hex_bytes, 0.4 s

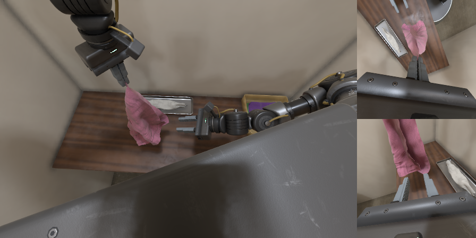R 10 561 265, -90 41 16, 18 0 98, 35. L -148 324 285, 0 100 0, -71 0 -71, 2. Base. Camera 792, 0 89 46, 100 0 0

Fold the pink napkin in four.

800800800800800800AEA800800800800800800F98800800800
